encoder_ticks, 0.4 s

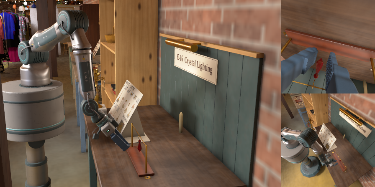R joints 72 61 110 -59 -35 9, 325 -510 86, 59 -24 -77, 35 94 -3, 25. Torso joints 414. Base. Camera -264 -1781 681, 45 86 -24, 89 -46 0
2866,2742,3302,1374,1652,2154,25,414,0,0,2048

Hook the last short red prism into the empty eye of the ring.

2839,2773,3252,1381,1666,2179,25,414,0,0,2048
